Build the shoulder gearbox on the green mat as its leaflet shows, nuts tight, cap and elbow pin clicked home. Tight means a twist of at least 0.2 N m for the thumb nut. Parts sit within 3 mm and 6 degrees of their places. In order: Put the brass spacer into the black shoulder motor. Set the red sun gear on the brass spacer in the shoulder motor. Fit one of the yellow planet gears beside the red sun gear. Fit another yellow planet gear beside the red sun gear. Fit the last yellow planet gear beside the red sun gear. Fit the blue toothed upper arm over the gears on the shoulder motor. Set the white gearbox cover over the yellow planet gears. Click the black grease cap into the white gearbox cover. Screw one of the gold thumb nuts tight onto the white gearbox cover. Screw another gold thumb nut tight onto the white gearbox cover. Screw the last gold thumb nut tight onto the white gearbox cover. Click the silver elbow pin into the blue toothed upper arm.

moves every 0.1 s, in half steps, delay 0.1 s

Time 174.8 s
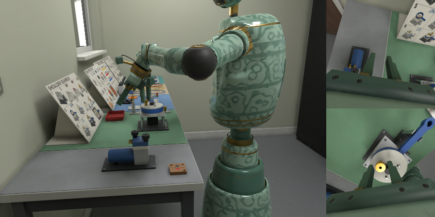C517 R474582557501600499558500581025e519538612 L455564480443582500499500600028e521521417

R501498501
R501498501500508500500
R501498501500544500500
R501498501500582500500
R501498501500598500500
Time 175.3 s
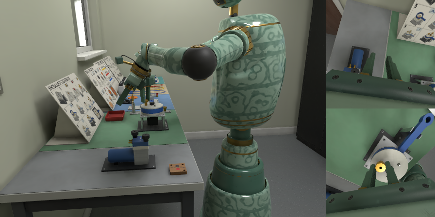C517 R474582557501600499569500572025e518537613 L455564480443582500499500600028e521521417

R501498501500600500500
R501500501500602500500e497484506
R501500501500602500500
R501500501500600500500
R500500503501600501500
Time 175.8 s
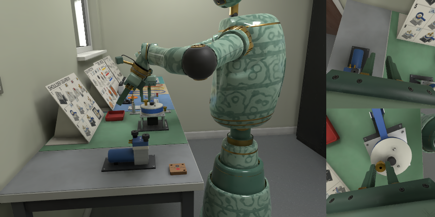C517 R474582557501600499599499484025e517531614 L455564480443582500499500600028e521521417

R500500503501602501500
R500500503501602501500
R500500503501602501500
R500500503500602500500
R500500503500600500500
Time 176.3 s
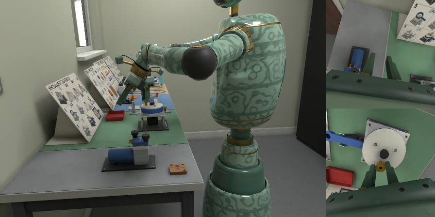C517 R475582556501600499534498406025e516524615 L455564480443582500499500600028e521521417

R500500503501598501500
R498500504500580500500
R498500504500560500500
R498500504501552501500
R498500504501548501500
